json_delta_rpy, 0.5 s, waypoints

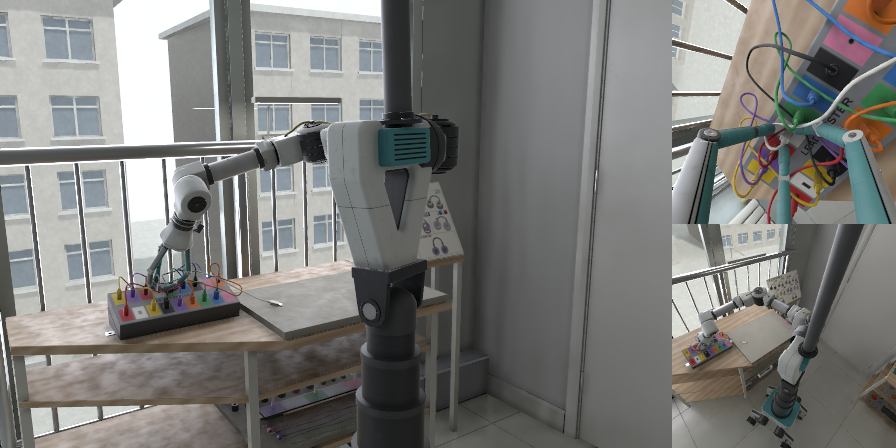R 700 94 100, 51 8 -86, -84 25 -48, 27, tips 0 -20 200, 17 10 200, -17 10 200. Base. Camera -628 870 533, 65 -74 -18, -75 -66 -1

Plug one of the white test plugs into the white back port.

{"arm": {"position": {"x": -4.9, "y": 2.1, "z": 19.5}, "rotation": {"roll": -5.9, "pitch": 6.5, "yaw": -3.3}, "grip": 0.18, "thumb": {"thumb_x": 0.0, "thumb_y": -3.4, "thumb_z": 0.4}, "index": {"index_x": 5.5, "index_y": 2.4, "index_z": 1.1}, "middle": {"middle_x": -2.1, "middle_y": 1.2, "middle_z": -0.1}}}
